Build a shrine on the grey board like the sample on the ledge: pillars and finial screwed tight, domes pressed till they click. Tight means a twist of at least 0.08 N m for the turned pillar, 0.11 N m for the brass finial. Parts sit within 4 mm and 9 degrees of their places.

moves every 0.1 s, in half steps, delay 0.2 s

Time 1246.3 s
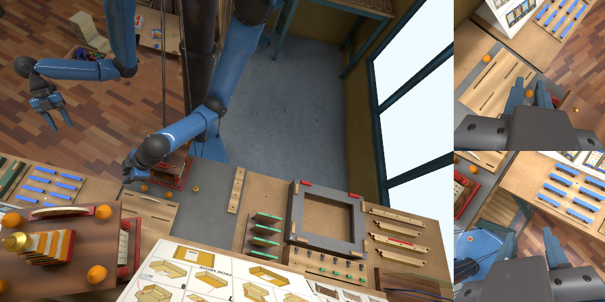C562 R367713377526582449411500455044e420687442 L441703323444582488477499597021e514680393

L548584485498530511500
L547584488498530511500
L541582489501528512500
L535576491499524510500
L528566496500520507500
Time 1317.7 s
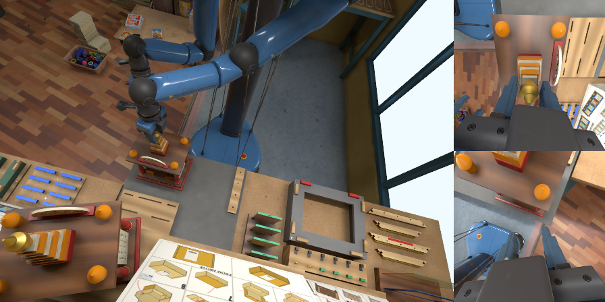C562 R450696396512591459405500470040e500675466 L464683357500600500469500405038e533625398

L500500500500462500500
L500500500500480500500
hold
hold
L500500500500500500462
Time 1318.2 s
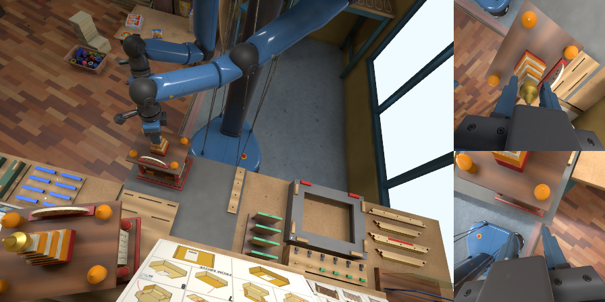C562 R450696396512591459405500470040e500675466 L464683357500600500517500401038e533625398

hold
hold
hold
hold
hold
L501498502500504500500
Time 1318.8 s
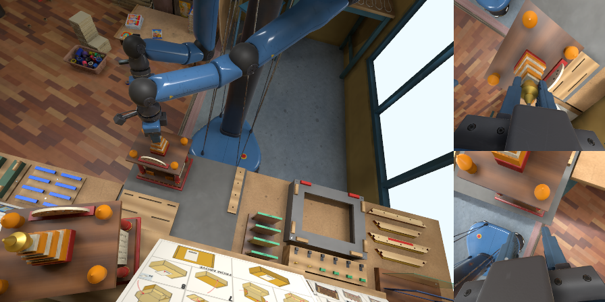C562 R450696396512591459405500470040e500675466 L464683357500600500517500402027e533625398

L501498502500538500500
L501498502500580500500
L501500502500600500500
L500500500500604500500
L500500500500606500500
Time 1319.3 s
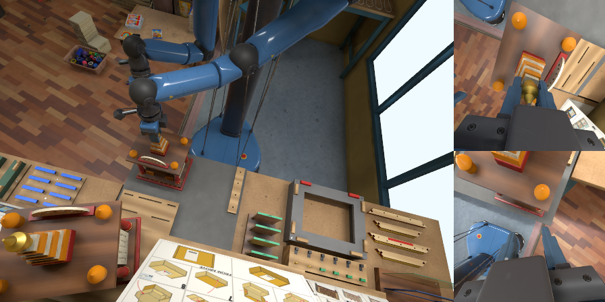C562 R450696396512591459405500470040e500675466 L464683357500600500487500401027e533625398

L500500500498608501500
L500500500498608501500
L500500500500606500500
L500500500500606500500
L500500500498606501500
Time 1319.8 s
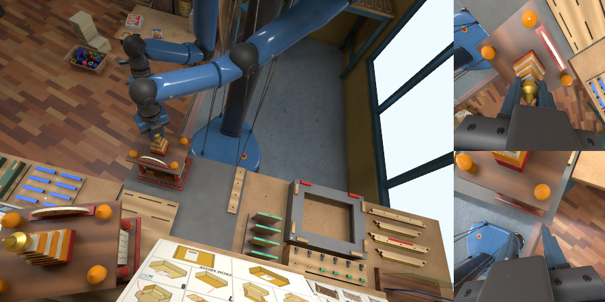C562 R450696396512591459405500470040e500675466 L464683358500600500409500459027e533625398

L500500500498606501500
L500500500500606500500
L500500500500608500500
L500500500500608500500
L500500500500606500500
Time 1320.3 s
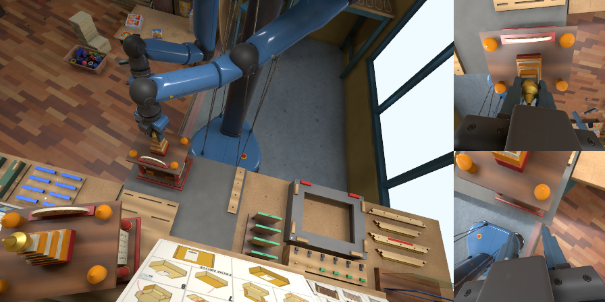C562 R450696396512591459405500470040e500675466 L464683358500600500417500555027e533625398

L500500500500606500500
L498500501498606501500
L498500501498606501500
L498500501500606500500
L498500501500606500500
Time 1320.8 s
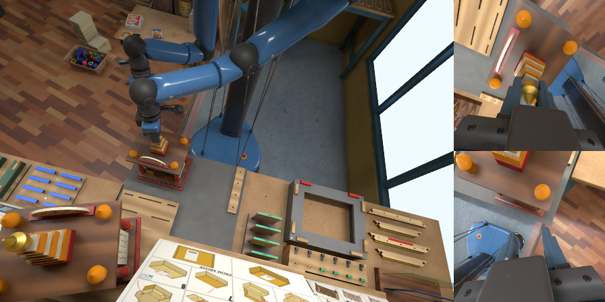C562 R450696396512591459405500470040e500675466 L464683357500600500504500600027e533625398

L500500500498608501500
L500500500498608501500
L500500500498606501500
L500500500498606501500
L501500502498606501500
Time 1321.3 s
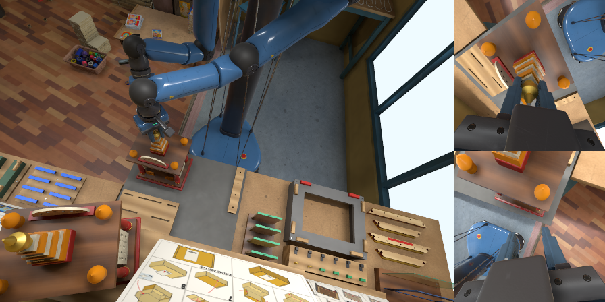C562 R450696396512591459405500470040e500675466 L464683357500600500587500549027e533625398

L501500502498606501500
L501500502500594500500
L501500502500576500500
L501500502500556500500
L501500502500538500500
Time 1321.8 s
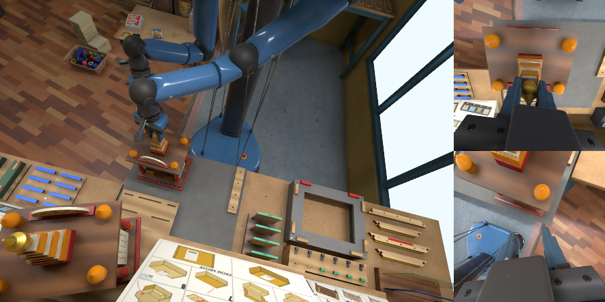C562 R450696396512591459405500470040e500675466 L464683357500600500589500455027e533625398

L501500502500520500500
hold
hold
L501500502500500500511
hold
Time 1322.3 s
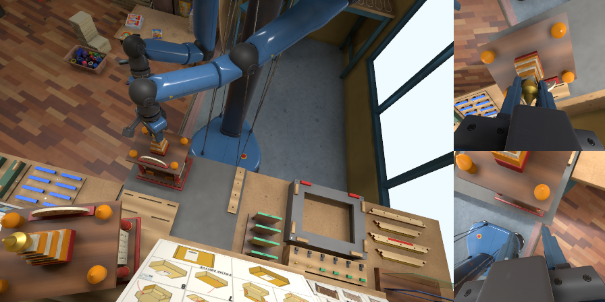C562 R450696396512591459405500470040e500675466 L464683357500600500571500430027e533625398

hold
hold
L500498500500496500500
L500498500500464500500
L500498500500422500500
L500500500500398500500
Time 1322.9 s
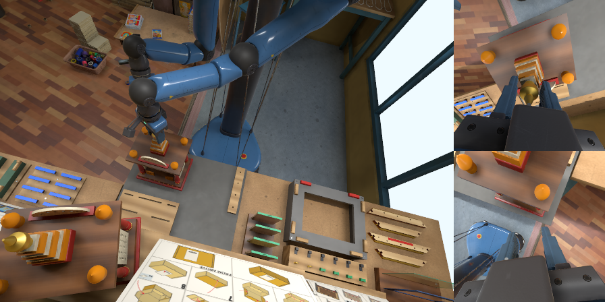C562 R450696396512591459405500470040e500675466 L464683358500600500572500431038e533625398

L500500500500394500500
L500500500500394500500
L500498500500394500500
L502498499500394500500
L502500499500394500500
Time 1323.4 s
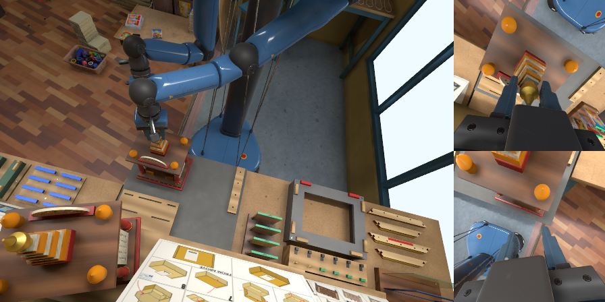C562 R450696396512591459405500470040e500675466 L464683358500600500597500522038e533625398

L500500500500394500500
L500498500500394500500
L501498502500394500500
L501500502500394500500
L500500500500394500500
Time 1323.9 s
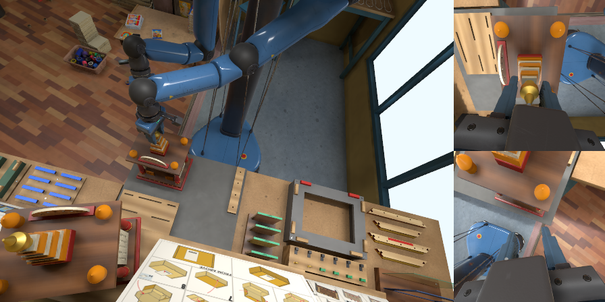C562 R450696396512591459405500470040e500675466 L464683357500600500533500595038e533625398

L500500500500394500500
L500500500501394502500
L500500500501394502500
L500498500500394500500
L500498500500396500500
